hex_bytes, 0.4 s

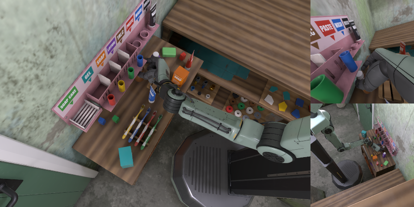R 0 802 482, -72 58 39, 48 0 88, 23, tips 20 27 149, 20 86 150, 8 52 90, -13 49 79. Camera 1654, 7 93 37, 100 -7 0

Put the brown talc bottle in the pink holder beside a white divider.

7FD7FE856800800800EBA802851800814788802800800800800800800
